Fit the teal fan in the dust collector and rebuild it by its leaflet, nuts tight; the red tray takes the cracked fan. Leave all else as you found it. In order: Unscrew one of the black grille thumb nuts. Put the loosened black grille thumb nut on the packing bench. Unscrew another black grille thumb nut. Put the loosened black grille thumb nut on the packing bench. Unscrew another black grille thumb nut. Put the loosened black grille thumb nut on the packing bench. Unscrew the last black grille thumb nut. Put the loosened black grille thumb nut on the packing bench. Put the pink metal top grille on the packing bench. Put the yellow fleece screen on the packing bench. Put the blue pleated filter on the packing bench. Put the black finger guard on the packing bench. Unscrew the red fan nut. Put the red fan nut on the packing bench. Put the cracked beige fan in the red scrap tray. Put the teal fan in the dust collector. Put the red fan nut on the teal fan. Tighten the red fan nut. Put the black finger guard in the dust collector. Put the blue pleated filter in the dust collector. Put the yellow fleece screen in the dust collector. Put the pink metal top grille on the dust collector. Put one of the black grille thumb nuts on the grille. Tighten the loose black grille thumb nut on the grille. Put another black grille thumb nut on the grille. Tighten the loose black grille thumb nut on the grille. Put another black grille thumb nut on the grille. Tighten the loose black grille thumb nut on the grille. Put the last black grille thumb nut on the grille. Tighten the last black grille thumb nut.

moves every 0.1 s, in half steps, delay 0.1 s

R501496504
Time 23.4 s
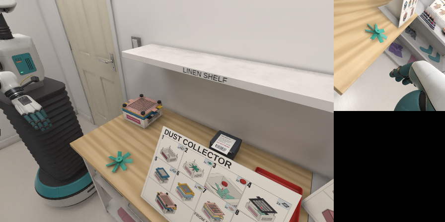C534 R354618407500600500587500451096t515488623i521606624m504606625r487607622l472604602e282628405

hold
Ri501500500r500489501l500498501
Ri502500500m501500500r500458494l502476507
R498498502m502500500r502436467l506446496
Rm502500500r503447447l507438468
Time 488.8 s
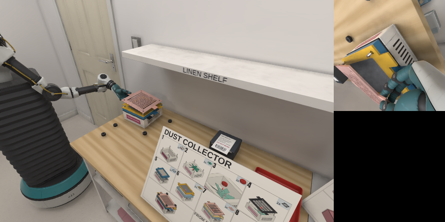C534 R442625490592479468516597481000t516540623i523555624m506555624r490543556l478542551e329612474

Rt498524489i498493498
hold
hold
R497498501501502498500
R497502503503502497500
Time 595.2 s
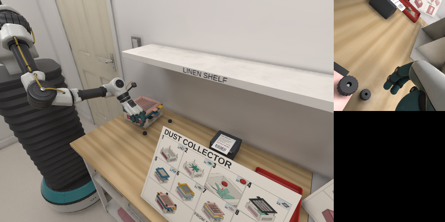C534 R463640432500600500584500446039t515520624i524574625m506574625r490541566l479539559e373579404

R530534506501484498500
R517516507499492497500
R505504504
hold
hold
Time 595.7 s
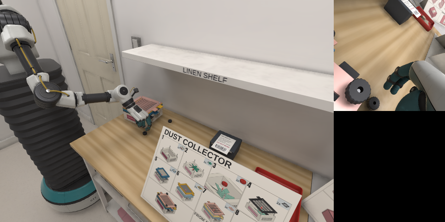C534 R469646432500600500589500455039t515520624i524574625m506574625r490541566l479539559e374583409

hold
hold
R501498503
hold
hold
hold
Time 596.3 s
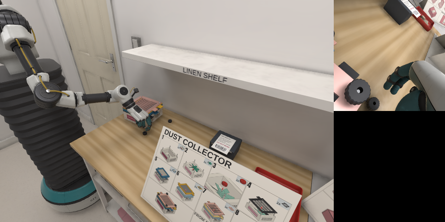C534 R469647432500600500589500455039t515520624i524574625m506574625r490541566l479539559e374583410

R502518505502500501500
R503540508t500501500i500501500
R503550510t500507499i500499500m500498499
R500542506t500501500m500499500
R499522504t500507499i500498500m500497500r500500499l500500499
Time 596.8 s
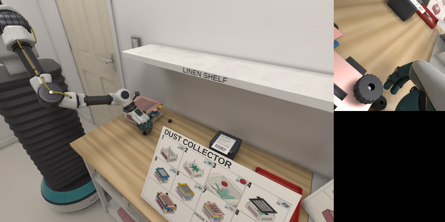C534 R470653433500600501589501455038t515521624i524574625m506574625r490541566l479539559e373587415

R497506501t501513497i499494499m500494499r500500497l500500497
Rt500498501i500500501m500500501r500500501l500499500
Rt500496501i500498501m500499501r500500501l500500501
Rt499498501i500501500m500499500
Rt499500500i500496500m500497500
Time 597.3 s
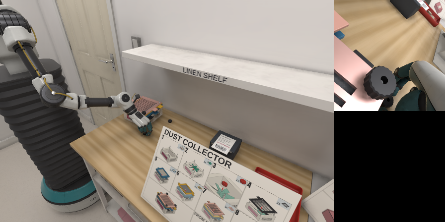C534 R469657434500600501589500455030t515526624i523571625m506571625r490540565l479539559e373588418

Rt500505499i500498499m500498499
Rt500499500i501498500m500499500
Rt501506499i500499499m500498499
Rt500500501i500497501m500497501
Rt500502500i499500500m500499500
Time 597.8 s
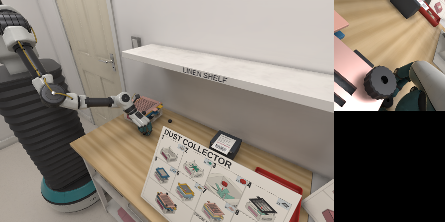C534 R469657434500600501589500455025t515528624i524568625m506568625r490541566l479539559e373588418

Rt501508498i500496499m500496499r500500498l500500498
Rt502518495i499491498m500491497r500500497
Rt502519494i499490498m500490497l501500497
Rt501516495r500500497
Rt500517494i499491497m500490496r500500497l501501498
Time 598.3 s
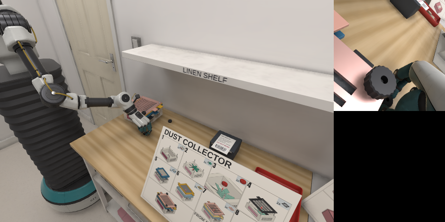C534 R469657434500600501589500455017t516533623i523565625m506565625r490541563l479539557e373588418

Rl501501498
Rr500500497l500500498
Ri499492498l500500498
hold
Rr500501497l500501498
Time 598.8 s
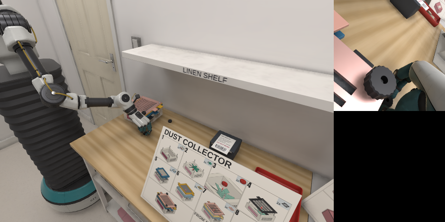C534 R469657434500600501589500455017t516532623i524564625m506565625r490540559l479540554e373588418

hold
hold
R499470502t501517494r500501499l500501499
R504444500500496500500
R526432493500482494500
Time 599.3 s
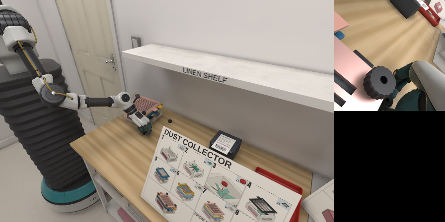C534 R469655434500600501589500455017t516533623i524564625m506565625r490541557l478541552e373588417

R549438492503466488500r499501499
R565430515504446480500
R568422545504432474500
R552420579505430472500
R532424603503434471500
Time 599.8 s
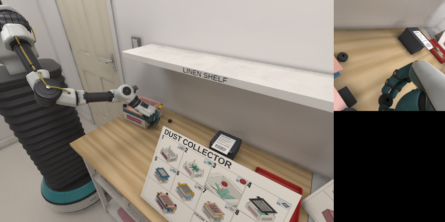C534 R482638437512599505599489489017t516533623i524564625m506565625r490543556l478542551e378577406

R511432617502438475500
R495442623499444476500
R483450627495448481500
R474460628491450485500
R462476627485448494500
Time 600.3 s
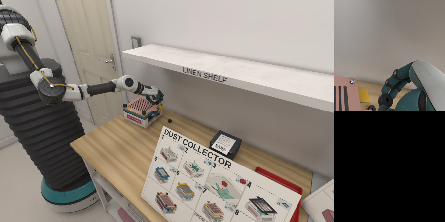C534 R486622466528595515586469540017t516533623i524564625m506565625r490543556l478542551e381579410

R450492624480446503500
R439510607476444512500
R434520590475444520500
R431526569478446523500
R435522554481452525500
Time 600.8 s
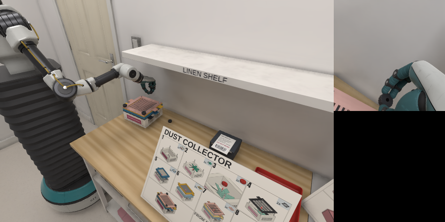C534 R473622494517598509558482579017t516533623i524564625m506565625r490543556l478542551e383586429

R445518536485460520500
R456510523491468518500
R474504511496482511500
hold
hold
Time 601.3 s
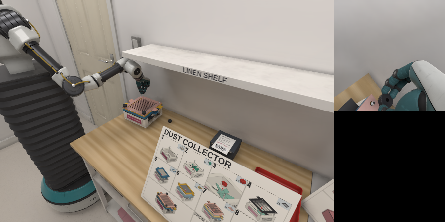C534 R460627503500600501531499595017t516533623i524564625m506565625r490543556l478542551e386587440

hold
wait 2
R496498499
hold
Ri498491497
hold
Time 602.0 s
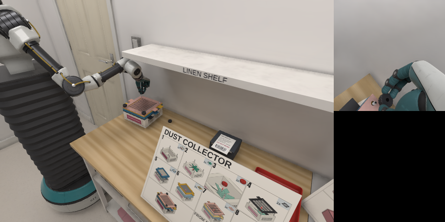C534 R460627503500600501531499595017t516533623i524564625m506565625r490543556l478542551e386587440

hold
R489504500
R483510500
R485510500
R494506500
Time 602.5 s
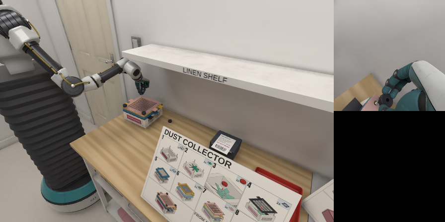C534 R458628503500600501531499595017t516532623i523564625m506565625r490543556l478542551e385588439

R497506501
R497508501
R497508501
R498508499
hold
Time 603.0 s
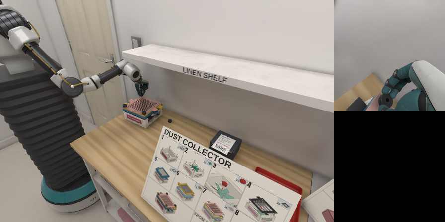C534 R458631503500600501531499595017t516532623i523564625m506565625r490543556l478542551e384589439

R497500501
R498498499498500499500
hold
hold
R497498501498540499500t501520493i499489497m499489496
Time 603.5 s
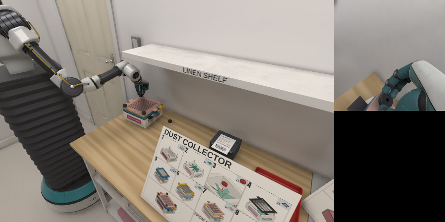C534 R458632503500600500531500595017t516532623i523564625m506564624r490543556l478542551e384589440

R497498501498580499500
R496498500499600497500t501521492
R496498500499606497500
R497500503498612499500
R497500503498616499500
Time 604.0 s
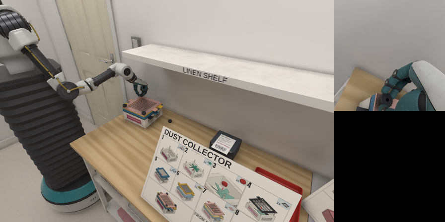C534 R458632503500600500581500558016t516533623i524564625m506564625r490543556l478542551e372596446

R497498503498618499500
R497498503498618499500
R497498501498598499500t500512497i499494498m500494498
R496498500498556499500t500501500i500499500m500499500
R496498499498498499500t500498500i500502500m500502500
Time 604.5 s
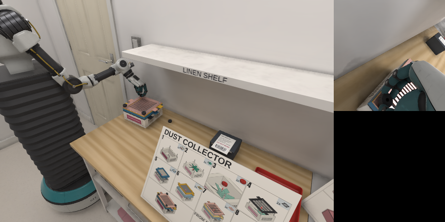C534 R458632504500600500593500464016t516532624i524564625m506564625r490543556l478542551e367596469

R497498497499436502500t500496500i500504500m500504500
R497498497499396502500i500504500m500504500
R499494497500382500500t500497500i500503500m500503500
R498494499501384498500m500501500
R499494502503384499500t500498500r500499501l500499501
